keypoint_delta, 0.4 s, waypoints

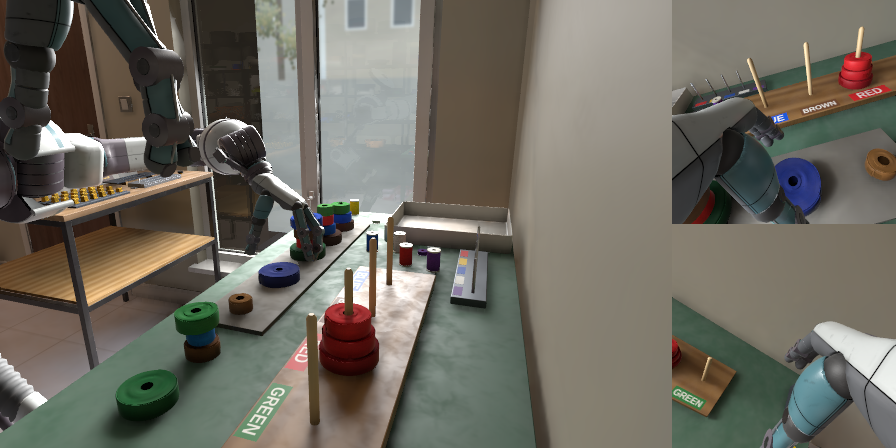R -175 31 316, 0 100 0, 94 0 -33, 119, tips 21 -14 152, 30 130 154, 6 130 155. L -122 321 871, -8 95 -31, -97 1 26, 117, tips 21 11 153, 30 -127 155, 6 -127 155. Base. Camera 1246, 0 29 96, 100 1 0

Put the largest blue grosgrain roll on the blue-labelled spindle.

R501501499499500500499500500t500500500 L499504506493498499502500498t500501501i500500500m500500500 B500500500
